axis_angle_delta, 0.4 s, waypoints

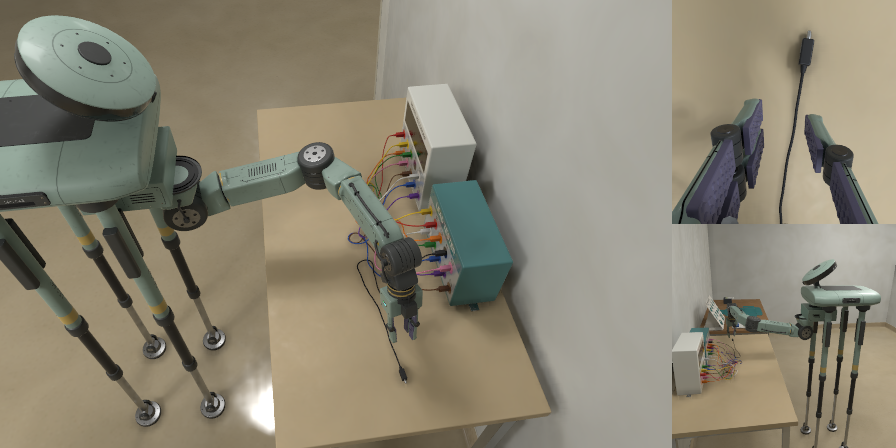R 733 -370 85, 6 -23 -97, -97 -26 0, 34. Base. Camera 493 -907 1175, 9 63 -77, 99 -14 0

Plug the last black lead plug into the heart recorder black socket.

position: -0.7 -5.9 -2.6; rotation: -0.02 -0.02 -1.00 8.3
base: 0.0 0.0 0.0
